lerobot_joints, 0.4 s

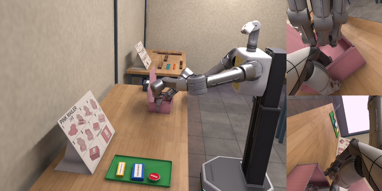R joints 43 20 -55 118 18 -66 -12, 592 102 120, 65 7 -76, 6 99 14, 0, tips 19 49 131, 24 56 135, 6 52 133, -11 55 132. L joints 71 49 -79 94 105 -47 -48, 654 111 27, 9 2 -100, 7 100 3, 13, tips 16 -36 134, 25 -66 135, 7 -65 134, -11 -65 131. Torso joints 687. Base. Camera 524 1815 784, 13 -93 -36, -99 -15 3
{"right_j1.pos": 42.7, "right_j2.pos": 19.6, "right_j3.pos": -55.3, "right_j4.pos": 118.0, "right_j5.pos": 18.3, "right_j6.pos": -65.6, "right_j7.pos": -12.1, "right_grip.pos": 0, "right_thumb_x.pos": 18.5, "right_thumb_y.pos": 48.6, "right_thumb_z.pos": 130.9, "right_index_x.pos": 24.1, "right_index_y.pos": 56.2, "right_index_z.pos": 135.1, "right_middle_x.pos": 6.0, "right_middle_y.pos": 52.2, "right_middle_z.pos": 133.0, "right_ring_x.pos": -11.1, "right_ring_y.pos": 55.4, "right_ring_z.pos": 131.7, "left_j1.pos": 70.9, "left_j2.pos": 49.2, "left_j3.pos": -78.8, "left_j4.pos": 93.8, "left_j5.pos": 104.6, "left_j6.pos": -46.8, "left_j7.pos": -47.6, "left_grip.pos": 12, "left_thumb_x.pos": 16.3, "left_thumb_y.pos": -36.5, "left_thumb_z.pos": 133.6, "left_index_x.pos": 25.4, "left_index_y.pos": -65.5, "left_index_z.pos": 134.8, "left_middle_x.pos": 6.6, "left_middle_y.pos": -65.4, "left_middle_z.pos": 134.3, "left_ring_x.pos": -11.2, "left_ring_y.pos": -65.5, "left_ring_z.pos": 131.4, "t1.pos": 686.9, "forward.pos": 0.0, "left.pos": 0.0, "turn_left.pos": 0.0}

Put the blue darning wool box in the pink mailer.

{"right_j1.pos": 42.7, "right_j2.pos": 19.6, "right_j3.pos": -55.4, "right_j4.pos": 117.8, "right_j5.pos": 18.2, "right_j6.pos": -65.5, "right_j7.pos": -12.2, "right_grip.pos": 0, "right_thumb_x.pos": 17.6, "right_thumb_y.pos": 42.2, "right_thumb_z.pos": 131.6, "right_index_x.pos": 25.4, "right_index_y.pos": 56.3, "right_index_z.pos": 135.5, "right_middle_x.pos": 6.7, "right_middle_y.pos": 55.3, "right_middle_z.pos": 134.8, "right_ring_x.pos": -11.1, "right_ring_y.pos": 56.3, "right_ring_z.pos": 131.7, "left_j1.pos": 70.8, "left_j2.pos": 49.1, "left_j3.pos": -78.8, "left_j4.pos": 93.7, "left_j5.pos": 104.6, "left_j6.pos": -46.8, "left_j7.pos": -47.6, "left_grip.pos": 30, "left_thumb_x.pos": 14.3, "left_thumb_y.pos": -27.5, "left_thumb_z.pos": 134.7, "left_index_x.pos": 25.4, "left_index_y.pos": -74.6, "left_index_z.pos": 135.7, "left_middle_x.pos": 6.6, "left_middle_y.pos": -74.4, "left_middle_z.pos": 135.3, "left_ring_x.pos": -11.2, "left_ring_y.pos": -75.5, "left_ring_z.pos": 131.4, "t1.pos": 687.1, "forward.pos": 0.0, "left.pos": 0.1, "turn_left.pos": 0.0}
